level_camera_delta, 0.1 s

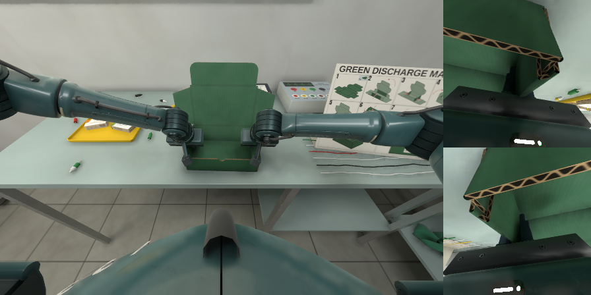R 120 410 412, 3 86 52, -100 0 4, 12. L -113 416 416, 1 87 49, -100 0 3, 9. Base. Head 0 46. Camera 440, 0 72 70, 100 0 0

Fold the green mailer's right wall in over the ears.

R500506501499500499495 L499510503502500499498 B500500500
